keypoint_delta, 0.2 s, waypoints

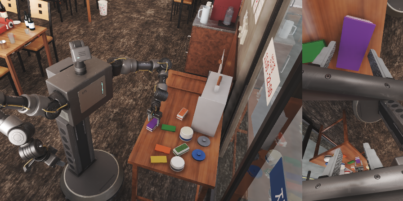R -379 1021 685, 25 90 37, -82 0 57, 46. L 113 1364 1302, 0 100 0, -83 0 56, 70. Base. Camera 1411, 4 66 75, 100 -7 0

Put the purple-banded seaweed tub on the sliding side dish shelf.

R500500500 L501485502499500498499500498 B500500500
